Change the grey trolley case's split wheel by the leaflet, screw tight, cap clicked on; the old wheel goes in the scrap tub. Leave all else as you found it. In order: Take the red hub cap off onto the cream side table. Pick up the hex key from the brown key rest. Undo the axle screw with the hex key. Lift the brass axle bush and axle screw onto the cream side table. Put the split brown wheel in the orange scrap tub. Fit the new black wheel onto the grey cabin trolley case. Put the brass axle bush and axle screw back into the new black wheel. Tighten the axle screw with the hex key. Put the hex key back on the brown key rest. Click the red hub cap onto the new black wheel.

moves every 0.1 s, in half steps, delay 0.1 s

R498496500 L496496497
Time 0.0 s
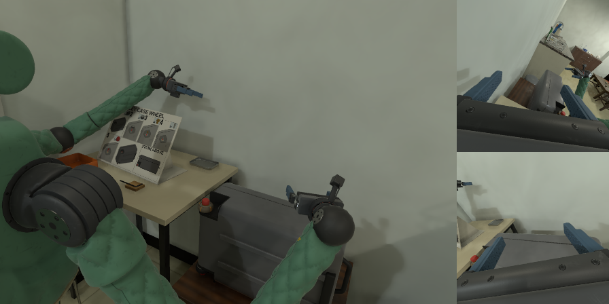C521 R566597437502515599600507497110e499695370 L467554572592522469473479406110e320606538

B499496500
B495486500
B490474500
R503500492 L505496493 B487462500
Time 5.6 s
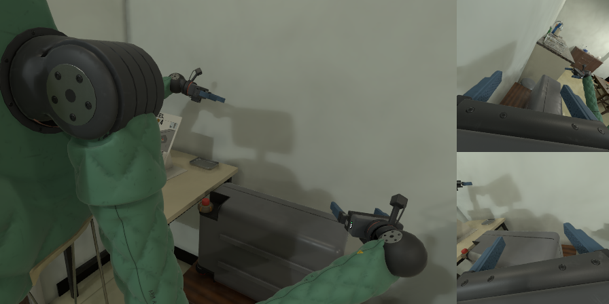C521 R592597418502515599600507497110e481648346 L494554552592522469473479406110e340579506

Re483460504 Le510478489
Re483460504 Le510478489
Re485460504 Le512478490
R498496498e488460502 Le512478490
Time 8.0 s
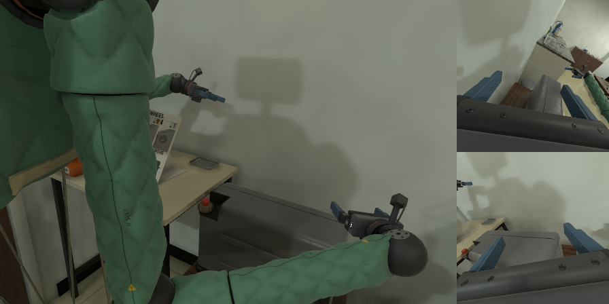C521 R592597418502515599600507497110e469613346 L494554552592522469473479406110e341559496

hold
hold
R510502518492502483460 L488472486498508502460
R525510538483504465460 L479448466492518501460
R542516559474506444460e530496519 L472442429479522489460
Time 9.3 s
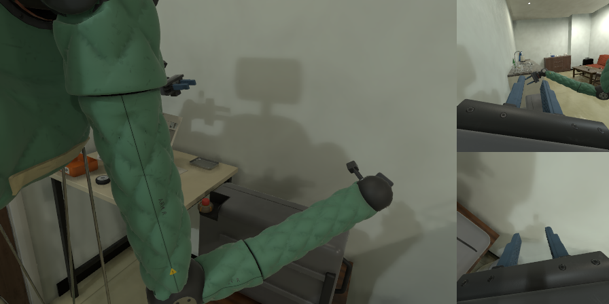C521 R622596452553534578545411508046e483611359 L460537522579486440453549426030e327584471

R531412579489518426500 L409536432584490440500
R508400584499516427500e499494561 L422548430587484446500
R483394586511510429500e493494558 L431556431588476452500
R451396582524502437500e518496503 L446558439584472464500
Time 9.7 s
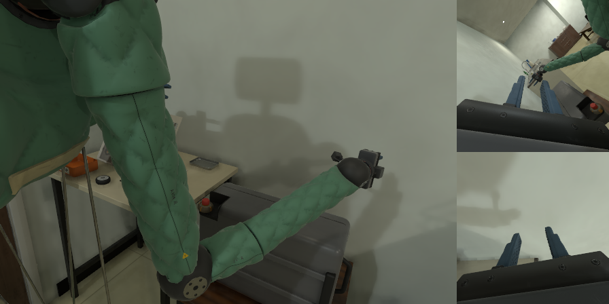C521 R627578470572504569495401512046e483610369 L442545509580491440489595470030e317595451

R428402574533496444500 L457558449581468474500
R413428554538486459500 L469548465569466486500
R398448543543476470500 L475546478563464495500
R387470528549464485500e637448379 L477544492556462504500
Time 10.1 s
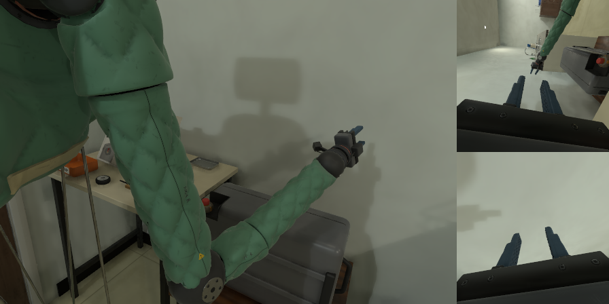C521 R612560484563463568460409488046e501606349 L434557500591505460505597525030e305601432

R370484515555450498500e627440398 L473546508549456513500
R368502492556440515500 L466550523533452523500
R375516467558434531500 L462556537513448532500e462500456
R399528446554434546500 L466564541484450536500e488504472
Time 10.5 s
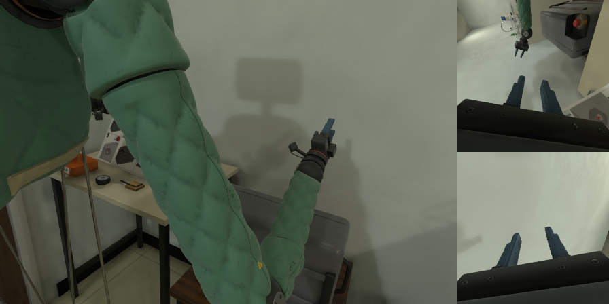C521 R586558486541438567476422442046e520596329 L428568503597525495481584551030e295602419

R423534436550436560500 L470576538454454536500e512508488
R446536429546442570500 L473586530432458532500
R464534432543450575500 L475588519423462529500
R471534437539458577500 L472586510421464527500
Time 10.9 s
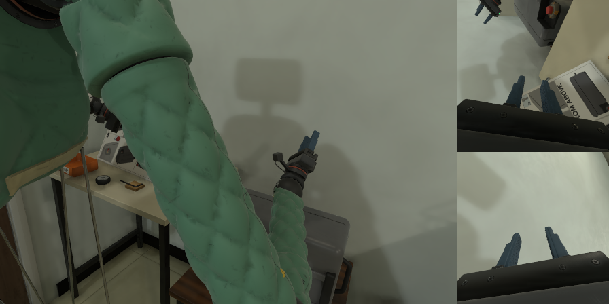C521 R572566472543433561537451421046e520592314 L423585510586551510448585509030e298603417

R472532445535466578500 L467584501421464527500
R468528457533470578500 L462584494421464531500e530506513
R458526469531474579500 L455582489420464533500
R449528488527482577500 L447576486424462535500
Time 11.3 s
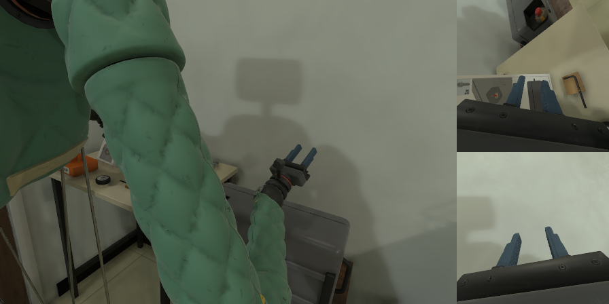C521 R566573462563449559570504429046e506596305 L416603510572570495438560449030e303604419

R436530507519490574500 L440572485428462538500
R421538527507496572500e369552539 L442560485436466535500
R409548539492500568500e389544550 L451544487451474529500
R402558546477500557500e428530552 L469524489473484520500
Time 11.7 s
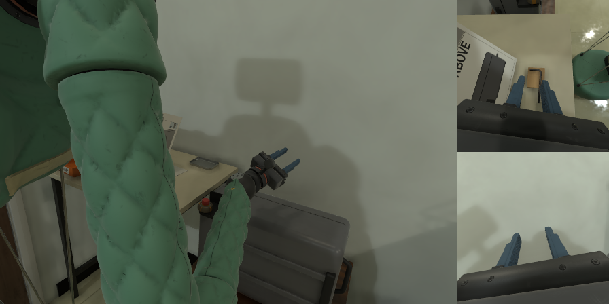C521 R552581465579482559559548435046e481606311 L404618508556579475448510415030e304604420

R396568545464498549500e462520549
R393572541455492544500 L498498498
R390576532448488537500 L500498498500500500500
R384574521443482530500
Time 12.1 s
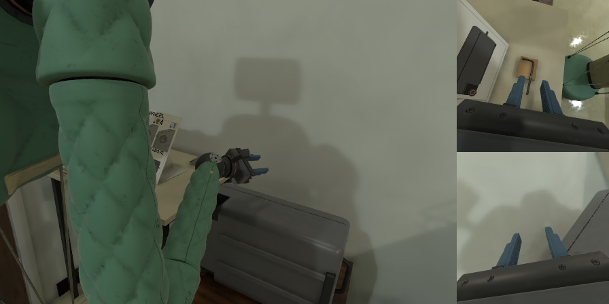C521 R529596475576526559544546423046e475609321 L401620507553580471452500413030e304604421

R381570511440476525500
R381564500438472523500
R380560488434468520500e507508548
R398548481441468515500e504508543
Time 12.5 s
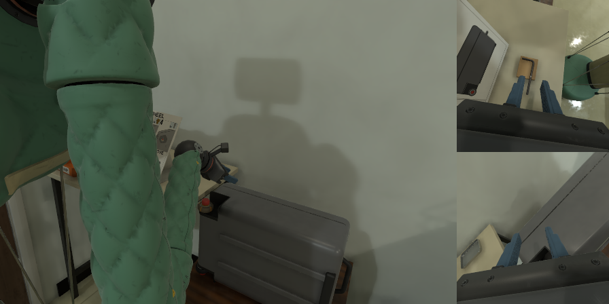C521 R507609477561559553550523417046e476610326 L401620507553580471452500412030e304604420

R424534479456474510500
R454520483471484506500
hold
R501500496
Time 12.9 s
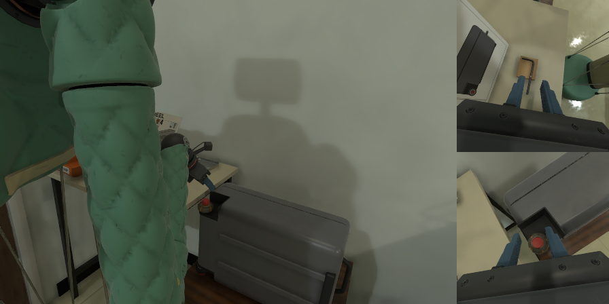C521 R488618474546579539565500424046e477611333 L401620507553580471452500412030e304604420

hold
R503498496
hold
L502496498
R505496495 L503494496
L503494494
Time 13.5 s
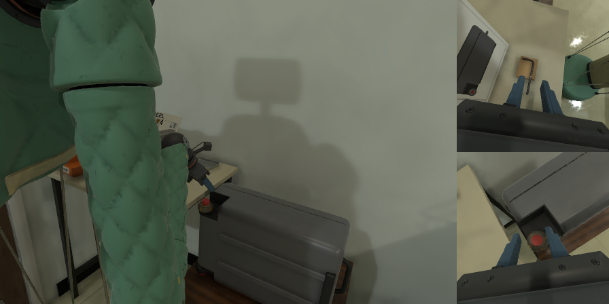C521 R489618474546580539565500424046e477611332 L401620507553580471452500412030e304604421

hold
hold
R500500498
R500518498
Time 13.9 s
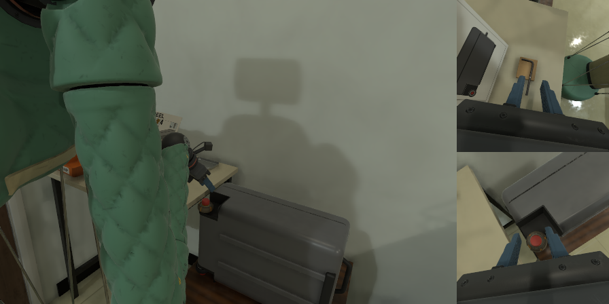C521 R489618473546580539565500424046e477611332 L401620506553580471452500412030e304604420

R500536498
R500544498e497500491
R500544498500498500500e495500493
R500542500
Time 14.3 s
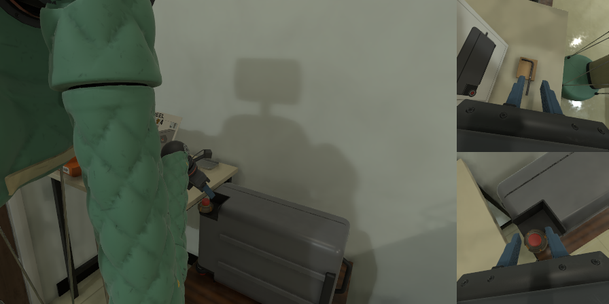C521 R489627473546580539565500424046e476611330 L401620506553580471452500412030e304604420

R500536500
R500520498
R500508498
hold
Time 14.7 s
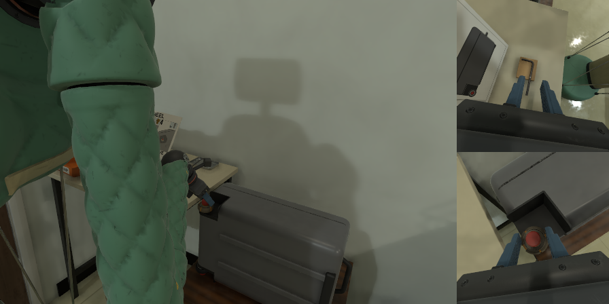C521 R489632474546580539565500424046e477611329 L401620507553580471452500412030e304604420

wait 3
R500496498
R498496500
hold
R500498498
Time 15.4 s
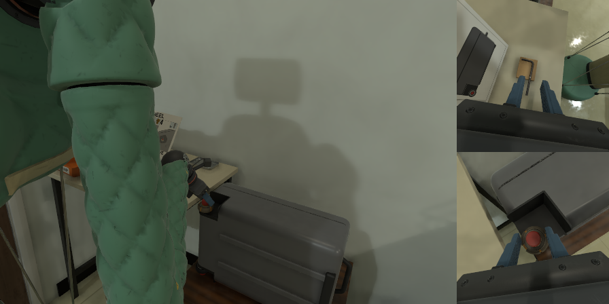C521 R489632474546580539565500424046e476611329 L401620506553580471452500412030e304604420

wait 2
R500498498502500500460
R500498498502500500460
R500498498500500500460
R500498498500500500473
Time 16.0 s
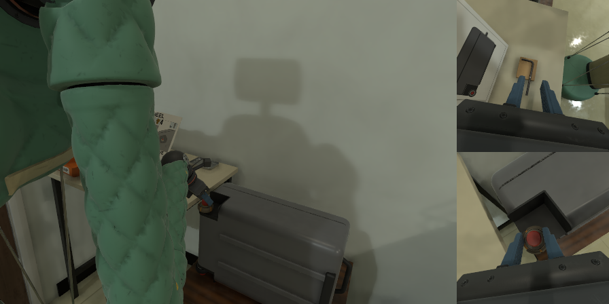C521 R489632474546579540565500424027e477611328 L401620506553580471452500412030e304604420

hold
hold
R500484500
R497460504
R491446523500498500500e495506544
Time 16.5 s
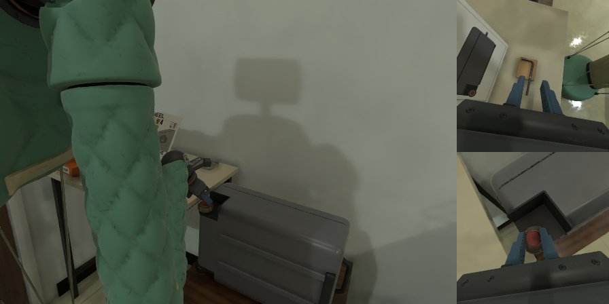C521 R489631474546579540565500424027e477611329 L401620507553580471452500412030e304604420

R480450554500494500500e491510573
R470466578500492500500e490510592
R466484590500490500500e491508598
R466494594500490502500e489504598
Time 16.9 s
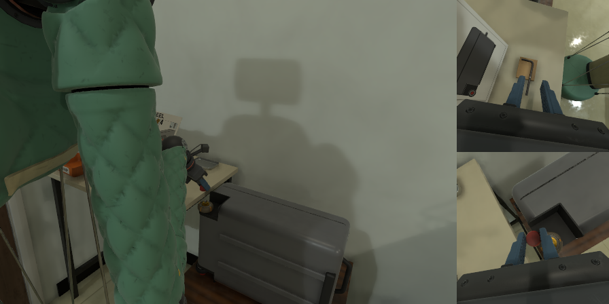C521 R484622487544579542569500427027e475612346 L401620507553580471452500412030e304604420

R466496590502490502500e490500592
R465494588502490500500e489496589
R467496588500490500500e489494589
R471504572500490500500e489494573
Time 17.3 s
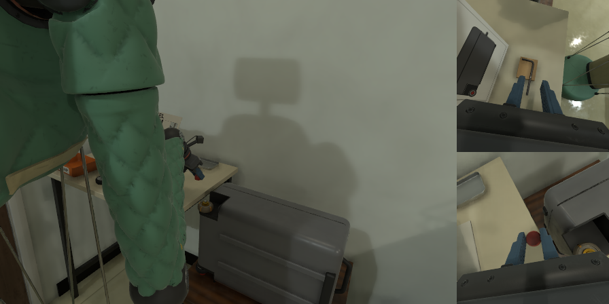C521 R477622507541580544574500432027e473612365 L401620507553580471452500412030e304604420

R483518546e493496544
R493520519
hold
hold
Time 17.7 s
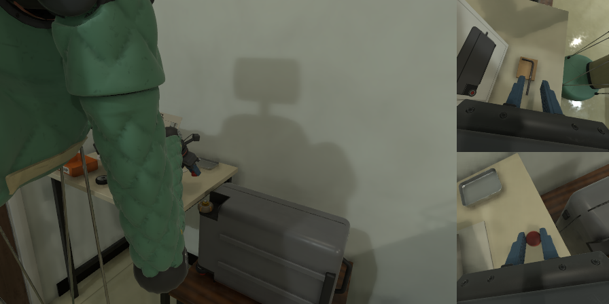C521 R473625516540580546576500435027e472612370 L401620507553580471452500412030e304604420

R501498496
hold
R502510498 L502510500
R502528498 L502530500500502500500
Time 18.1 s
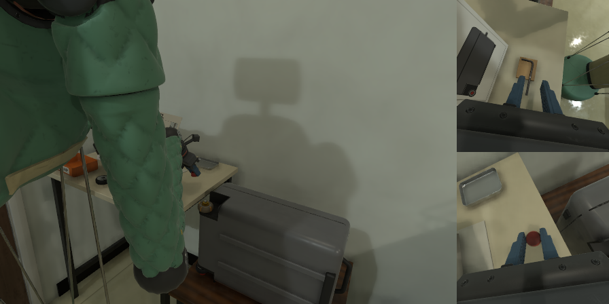C521 R473625516539580546576500435027e472612369 L401620507553580471452500412030e304604420

R505540497 L502544500
R503540496 L500544500
R503536496 L500540500
R501534496e494500497 L500538498
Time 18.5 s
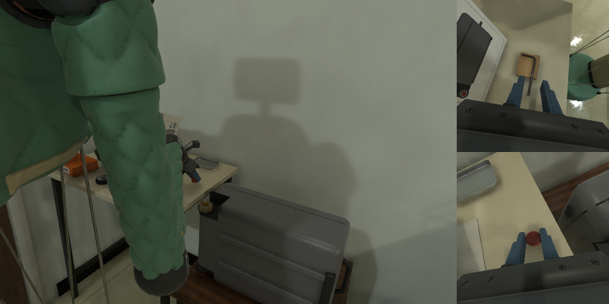C521 R474633516539580546576500435027e472612368 L401629507553580470451500413030e304605419

R500524498 L500534498
R500510498 L500530498
L502522498
L502510498
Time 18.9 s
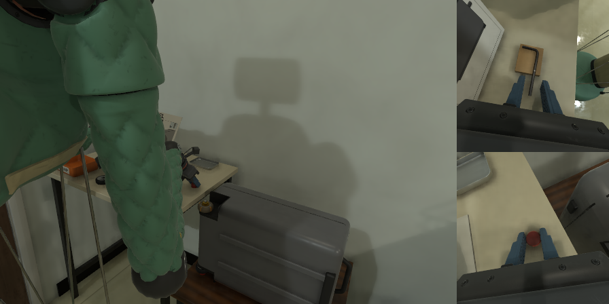C521 R474638515540579546576500435027e472612367 L401637507553580470451500413030e305605417

hold
hold
hold
L500468498
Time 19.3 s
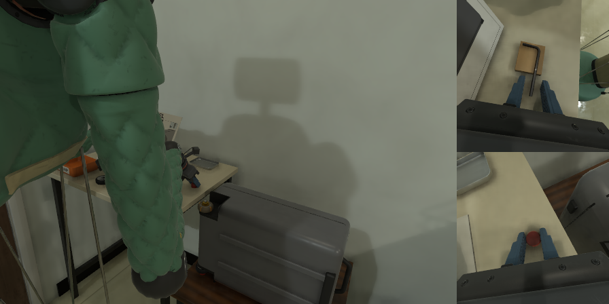C521 R474638515540580546576500435027e472612367 L401638507553580470451500413030e305605417

L500438498
L500430498
L502440498
L502464498
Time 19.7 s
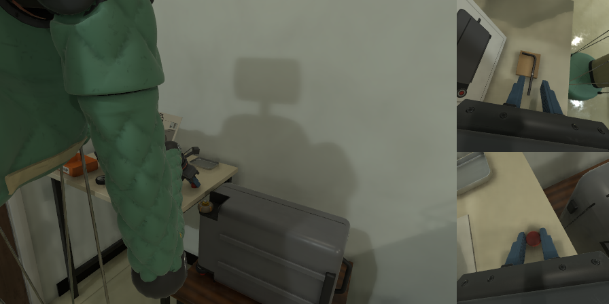C521 R474638515540580546576500435027e472612367 L401625507553580471451500413030e304604420

L502486498
hold
hold
L500516498500502500500
L500534498
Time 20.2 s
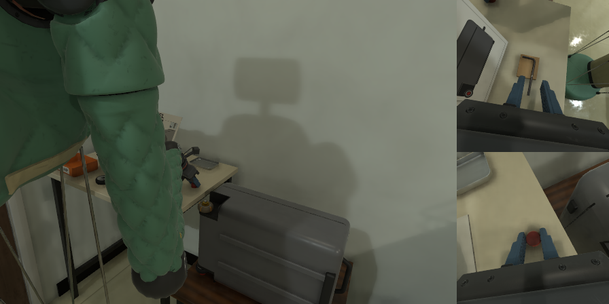C521 R474638515540580546576500435027e472612367 L402624507553580470451500413030e304604420

L500542498
L500540498
L500540498
L500536498
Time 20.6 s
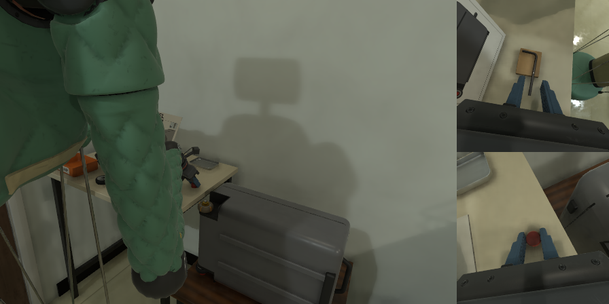C521 R474638515540580546576500435027e472612367 L401634507552580470450500413030e305605418

L500520498
hold
hold
R502500498500500500517 L503498496500500500470
hold
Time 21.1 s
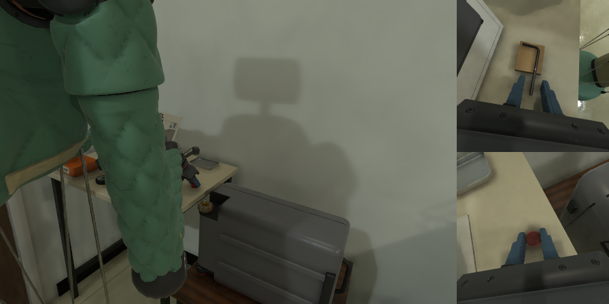C521 R474638515540580546576500435027e472612367 L401638507552580470450500413030e305605418

hold
hold
R500490498
R500462498
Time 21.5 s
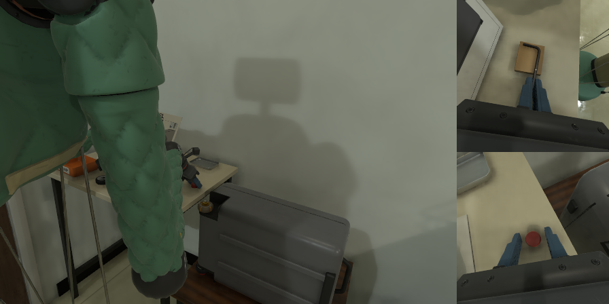C521 R474638516540580546576500435044e472612367 L401638507552580470450500413004e305605418

R499434496502500502500 L500492498
R494416487509502507500e492502499 L500468498
R488412474518506513500e481506479 L504440499
R479426463526508516500e474508456 L519420493492496497500
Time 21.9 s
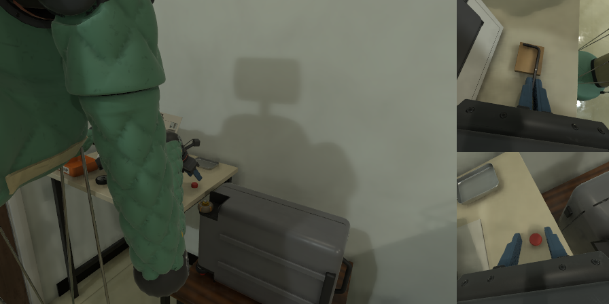C521 R473627515538579548576503435044e472612367 L401636507552580470450500413004e305605418

R478446460530508519500e472506441 L537418485485492492500
R476458458531510521500 L554436480478488487500e545508507
R478460458533510521500 L564460475474486484500e531504509
R476460458534510519500 L571474474472484484500e534508501
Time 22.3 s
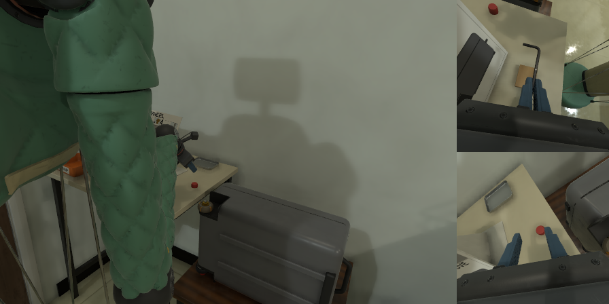C521 R467613506530571563568530433044e463613350 L410619504560572465456492411004e311606420

R476460458532510519500 L568474476474484484500
R476458458532510519500 L568474476472484484500
R476456456533510521500 L570474476472484484500
R478458456531508521500 L568474476474484484500
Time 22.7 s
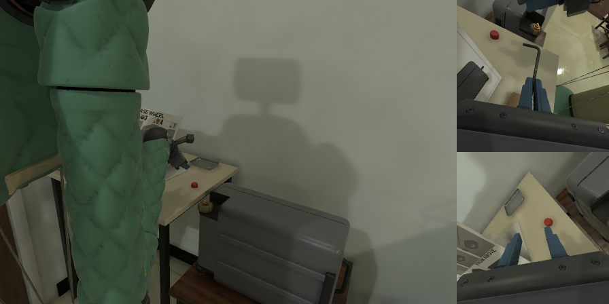C521 R462604497526559577557554439044e455613334 L424614499572556459465478409004e323609415

R480460457532508519500e450488432 L568474476474484482500
R483466463526508516500 L568474478472484482500
R486474472520506513500 L566474480474484484500
R492484487511504506500 L553478484480486487500
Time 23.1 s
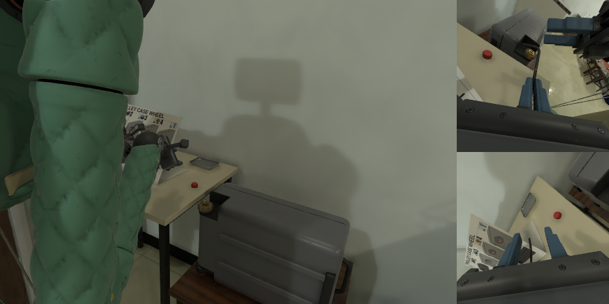C521 R458597490524547585546571448044e447611323 L437610495581540458471466411004e333612409

L540484488485490490500
L521490493491496495500
hold
hold
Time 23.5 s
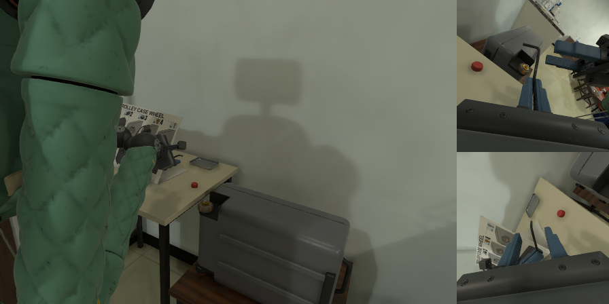C521 R457596488524543587544575450044e444610320 L446607492587529460475457413004e342613404

hold
hold
hold
R508506517500502500478
R513516536 L500498498
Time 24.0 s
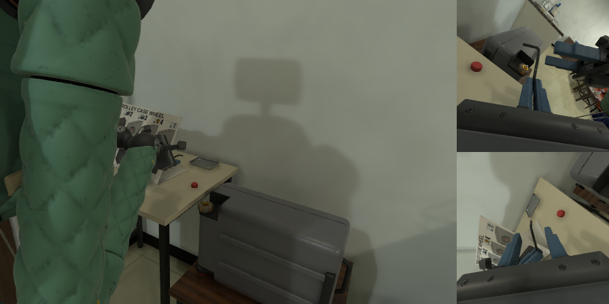C521 R457596488524543587544575450044e444610320 L446606492587529460475457413004e341613404

R514518544498502498500
R512516538
R507506521e500504526
hold
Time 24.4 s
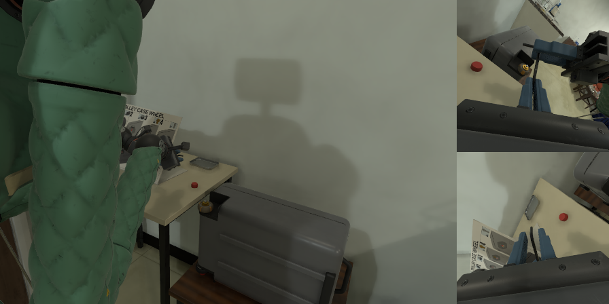C521 R460600497526544586544574449022e445612329 L446607493587529460475457413004e341613404

R501496496
R501498496
R500498498502500500478 L500498498
hold
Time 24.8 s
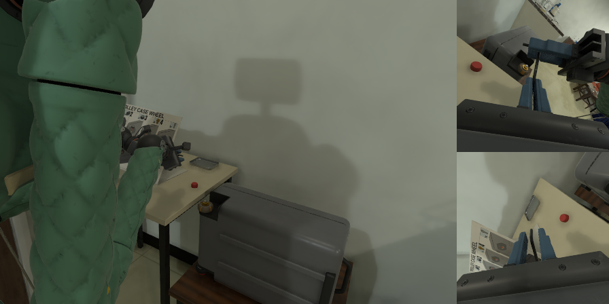C521 R460600497526544586544574449022e445611329 L446606492587529460475457413004e341613404

R500498498500500500500
hold
hold
hold
hold
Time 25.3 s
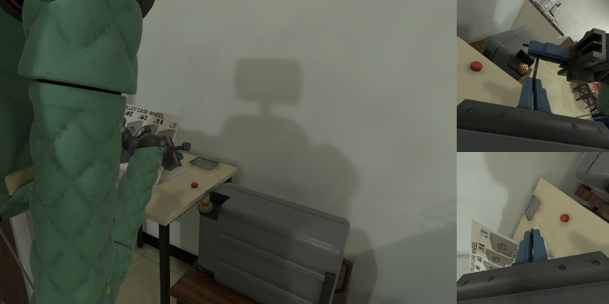C521 R460600497526544586544574449004e445611329 L446607492587529460475457413004e341613404

hold
L500496498500498500529
hold
L500496498500500500500
hold
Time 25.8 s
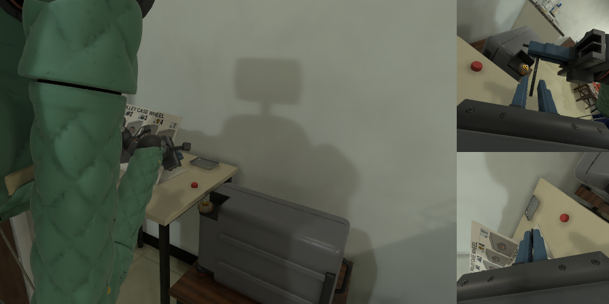C521 R460600497526544586544574449004e445611329 L446606492587530460475457413033e341613404

hold
hold
L484504500
L457516502
Re519504507 L453518503e479502495
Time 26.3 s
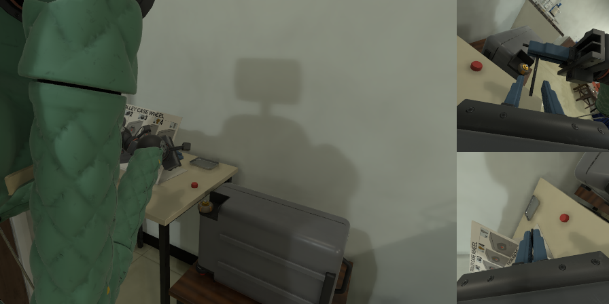C521 R460600497526544586544574449004e445611329 L444607493587529460475457413033e339613403

Re553506510 L472510500
Re577504512
Re589502515
Re591500516
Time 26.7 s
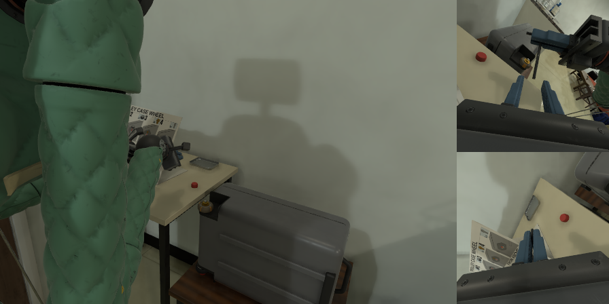C521 R460600497526544586544574449004e453612330 L438610493587529460475457413033e337613402

Re590498520
Re592494522
Re590492524
Re587490527
